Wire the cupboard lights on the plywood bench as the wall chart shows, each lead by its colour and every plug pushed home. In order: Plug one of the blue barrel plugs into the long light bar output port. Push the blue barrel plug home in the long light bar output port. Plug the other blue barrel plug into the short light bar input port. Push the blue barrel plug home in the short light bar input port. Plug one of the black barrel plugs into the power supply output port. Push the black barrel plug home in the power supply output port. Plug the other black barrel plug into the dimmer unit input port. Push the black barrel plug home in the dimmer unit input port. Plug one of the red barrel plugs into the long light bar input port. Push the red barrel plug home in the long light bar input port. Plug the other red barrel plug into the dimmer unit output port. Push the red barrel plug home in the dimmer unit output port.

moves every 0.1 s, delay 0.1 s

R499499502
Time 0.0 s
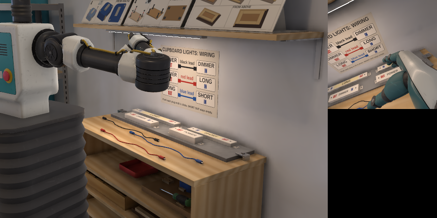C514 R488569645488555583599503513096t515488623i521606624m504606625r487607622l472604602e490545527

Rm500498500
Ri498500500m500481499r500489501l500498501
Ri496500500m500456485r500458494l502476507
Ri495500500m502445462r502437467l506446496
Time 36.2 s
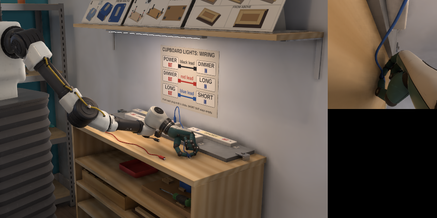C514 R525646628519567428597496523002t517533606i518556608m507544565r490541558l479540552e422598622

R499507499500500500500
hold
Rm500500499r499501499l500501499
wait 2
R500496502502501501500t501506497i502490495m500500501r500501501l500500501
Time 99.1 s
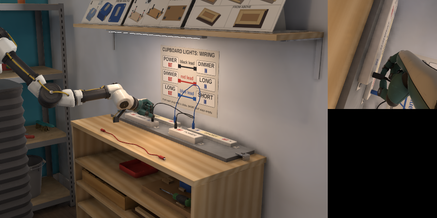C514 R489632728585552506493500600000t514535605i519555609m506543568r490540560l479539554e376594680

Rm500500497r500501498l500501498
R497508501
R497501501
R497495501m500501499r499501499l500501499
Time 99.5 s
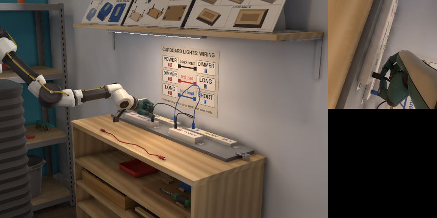C514 R489632728585552506493500600000t514535606i519555609m506543564r491541557l479540552e376594680

R497490501
R497488501
R497489500t501503498i500492496m500501499r500501499l500501500
Rt500504498i501494497
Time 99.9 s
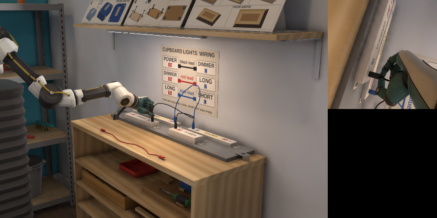C514 R489630728584553506493500600000t518534606i520551608m506544563r490542557l478541551e375594679

Rt500505498i501493497r500501499
Rt500506497i502493496
Ri501492495
Ri500493495m500500501
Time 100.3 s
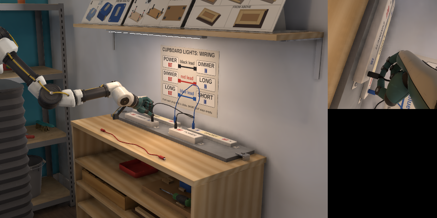C514 R489629728585553506493500600000t519534607i522550609m506545562r490543556l478542551e375595678

Rt498503499i497498497m500499504r500499502l500499501
R496497500t498498500i498508499m500498507r500498507l500499503
Rt498495500i497514500m500500506r500498506l501498507
Rt499494499i498515500m500499508l501498507
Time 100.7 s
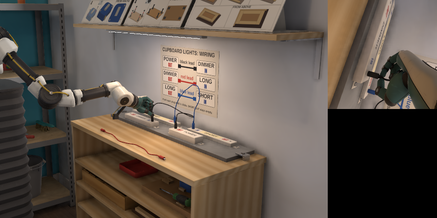C514 R489629728585553506493500600001t518533607i520554607m506544568r490541560l478541553e375595678

Ri498509501m500500506r500500502
Rt500499500i499503500r500500502l500500502
Rr500500502l500500501
Ri500499500r500500502
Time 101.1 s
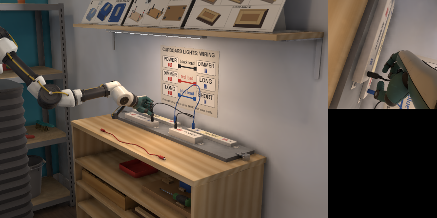C514 R489629728585553506493500600011t517528606i518566608m506543574r490541564l478539559e375595678

R497498500r500500502
R495498500
R492498499
R490498499
R488498499
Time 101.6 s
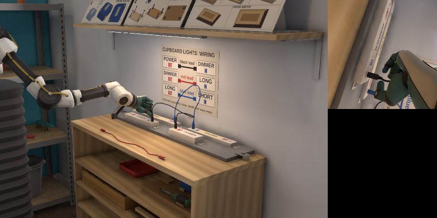C514 R487629728585553506493500600010t518529607i518565608m506544574r490540566l478539559e374595677

R487498499
R489498500
R492498500
hold
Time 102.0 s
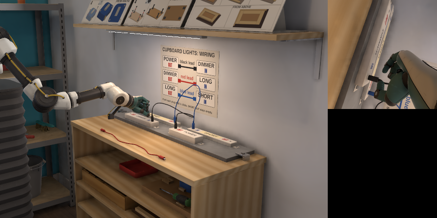C514 R483629728585553506493500600010t518529607i518565608m506544574r490540566l478539559e371598674

hold
hold
R498498500
Rt500499500i500501500
R491497500
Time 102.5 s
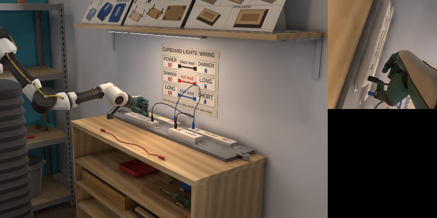C514 R482629728585553506493500600010t518529607i518565608m506544574r490540566l478539559e370598673

R480496499
R468492497502502504500t500499500
R459486495504505508500
R462482495505507512500
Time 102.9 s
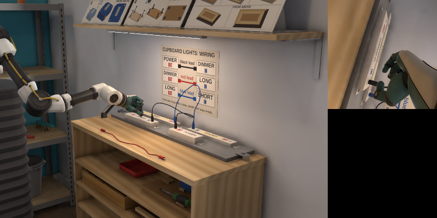C514 R474627727583556505495498600012t518528607i518566608m506544574r490540566l478539559e365600668

R470483495506508514500
R479485496507508516500
R483488496507508516500
R485488496507508516500
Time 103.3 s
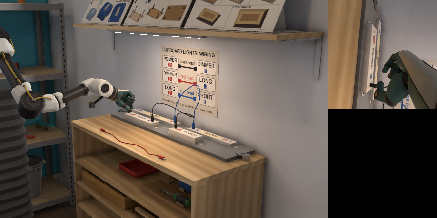C514 R462622725571571503507489599012t518527607i518566608m506544574r490540566l478539559e361599659

R485490495507508516500
R485490495507508516500
R485492495507508516500
R485494495507508516500
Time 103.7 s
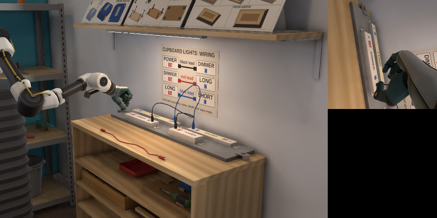C514 R455619723554584504521482596012t518527607i518566608m506544574r490540566l478539559e363595652

R485495495507508516500
R485496495507508515500
R485498494507508515500
R485499494507508516500
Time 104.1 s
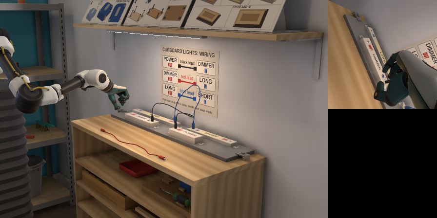C514 R449618720535593508536479591012t518527607i518566608m506544574r490540566l478539559e364589645

R485501494506508516500
R484502495506508516500
R485504495507508515500
R485506494507508516500
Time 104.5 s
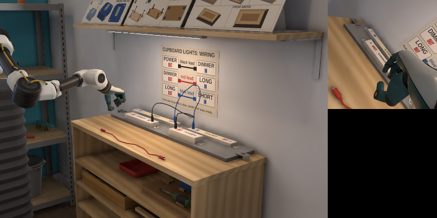C514 R442619718515598514551480584012t518527607i518566608m506544574r490540566l478539559e365582637

R486508494507508516500
R486510494507508516500
R486513494507508515500
R486515494507508515500
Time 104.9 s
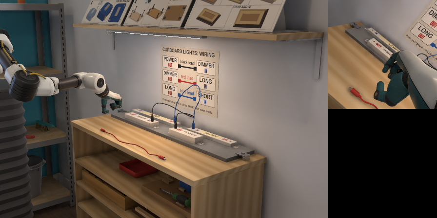C514 R436623716495597523564485576012t518527607i518566608m506544574r490540566l478539559e365574631

R486517495507508516500
R486520495506508516500
R486523495506508516500
R488523495506507513500
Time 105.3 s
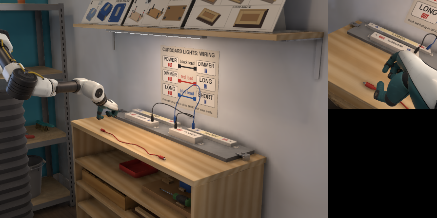C514 R430631714478591534574493567012t518527607i518566608m506544574r490540566l478539559e364572629

R490523497505506511500
R494519498503504507500
R496515500502502504500
R498509500
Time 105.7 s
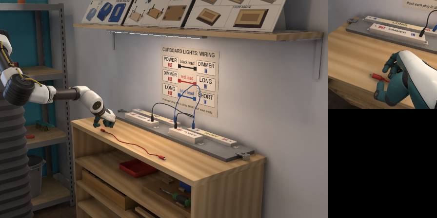C514 R426640713469585542580499560012t518527607i518566608m506544574r490540566l478539559e360577630

hold
R500499501499500500500
hold
hold
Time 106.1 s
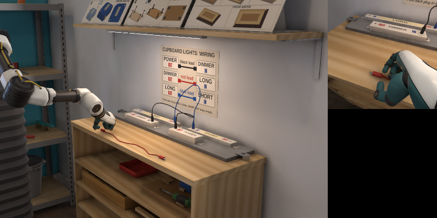C514 R426642712468585542580500560012t518527607i518566608m506544574r490540566l478539559e359580631

R500501507
R501504512
R501509513500501500500
R501511510
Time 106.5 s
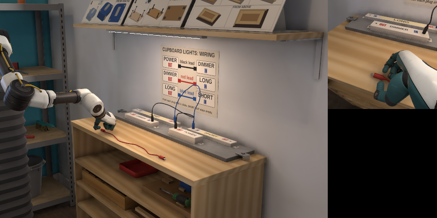C514 R426643715468585542580500560012t518527607i518566608m506544574r490540566l478539559e359583634

R500511506
R500509503500500500500
R499506501
R499504501
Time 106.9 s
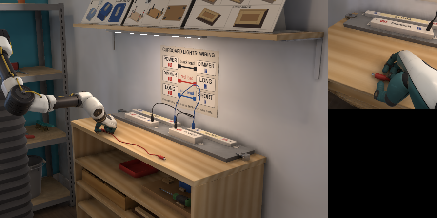C514 R427648717468585543580500560012t518527606i518566608m506544574r490540566l478539559e357590639

hold
Rt499500500i499501500
hold
hold
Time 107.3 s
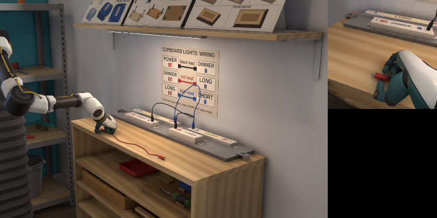C514 R427648717469585543580500560012t518527606i518566607m506544574r490540566l478539559e356590640

hold
Rt499500501
Rt499502501i500499501
Rt499505501i500496501
Rt500505500
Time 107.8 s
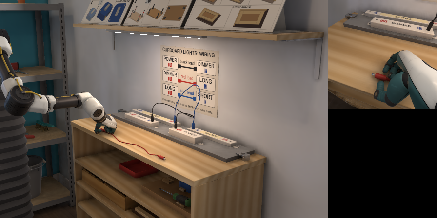C514 R427648717469585543580500560012t518528606i517566608m506544574r490540566l478539559e356590640

Ri501495500
Ri501495500
Ri500495500
Rt499497500i500495500
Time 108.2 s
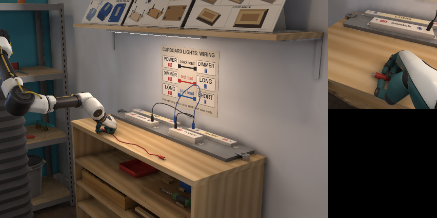C514 R427648717469585543580500560004t518532606i519560607m506544574r490540566l478539559e356591640

Ri500496500
Ri500496501
Ri500496501
Rt500501500i500499499
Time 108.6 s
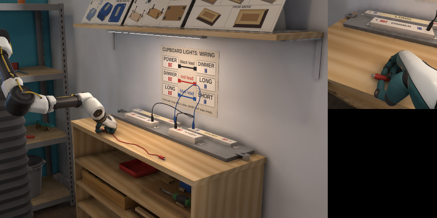C514 R427648717469585543580499560005t518530606i519556608m506544574r490540566l478539559e356591640

Rt500505499i501497498m500500497r500500498l501501498
Rt500506499i501497498r500500497
Rm500500497l501500497
Ri500496499m500500497r500500497l501500497
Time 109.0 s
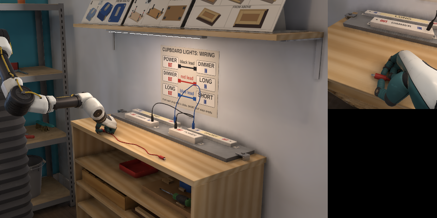C514 R427648717469585543580500560002t519533606i519556607m506544572r490541564l479540558e356591640

Rt499504498i500495498m500500497r500500497
hold
Rt500504498m500500497r500500497l500500498
R499499501499500500500t500506497i501492497m500500497l500500498
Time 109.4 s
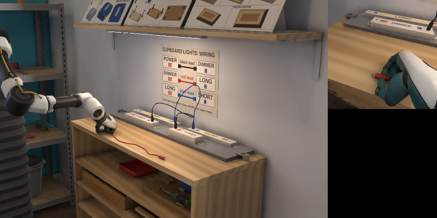C514 R427648717469585543580500560001t518534606i519556607m506544569r490540561l479540555e356591640

R500492503499498497500t501511495i503488494m500500497r500501498
R501484507498496493500t501515492i503484491m500500497r500501498l500501498
R503479511496493488500t501513493i503486492
R503480515495491485500t500508496i502491495m500501498r499501498
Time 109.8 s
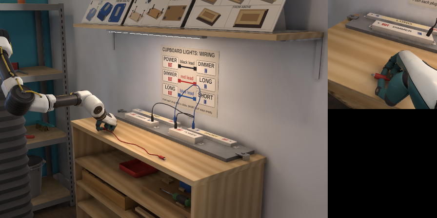C514 R428644718473588540578496563001t518534606i519555608m507544565r490541558l479540553e357590639

R504483517495490484500t500507497i502492496m500501498l500501499
R504486517495490484500r500501499
R504488517494490483500t500507496r500501499
R504490517494490483500
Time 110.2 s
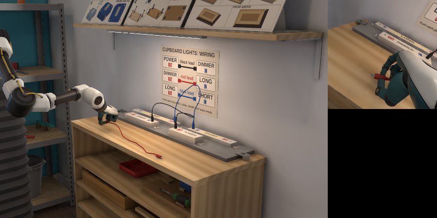C514 R430639724488595530566485573001t518534607i520556609m507545563r490542556l478541551e357593642

R505490518495490483500
R505491518495490484500
R505491519495490483500
R505492519494490483500
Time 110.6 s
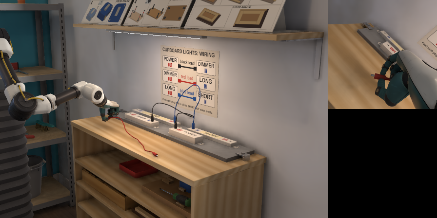C514 R433635731507597522551478583001t518534607i520556609m507545562r490542556l478542551e355599650

R505492519494490483500
R506492520494490483500
R506493522495490483500
R507493523495490483500
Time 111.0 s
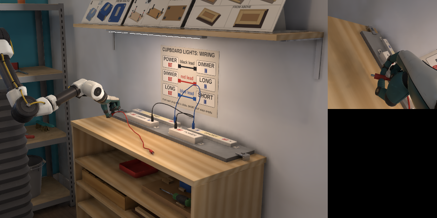C514 R437633738527595516533475591001t518534607i520556609m507545562r490542556l478542551e354605661

R508493524495490483500
R508493524494490483500
R509493526494491484500
R510492529495490483500
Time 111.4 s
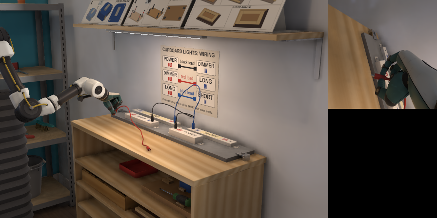C514 R441630748547587515513477596001t518534607i520556609m507545562r490542556l478542551e352609673

R511493531495490483500t502507496i500492495
R513493533495490483500
R514493536494490483500
R516493539494490483500
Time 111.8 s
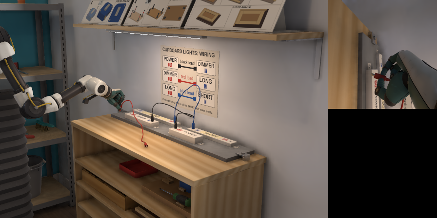C514 R447628760563576516495483598001t519534606i519556608m507545562r490542556l478541551e353610688

R518493544495490483500
R520494548495491484500
R522497550496492486500t500509495i502490494
R522500548496493488500t500511494i502489493
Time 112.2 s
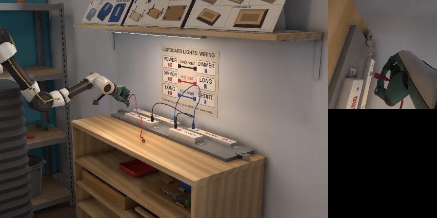C514 R456625778577561520479494598001t520534606i519556608m507545562r490542556l478541551e356606706

R519502539497495491500t500513493i501487492
R515504529499497494500t501514492i501485490
R511506518t501516491i501484489
R507505510500499499500i502484489
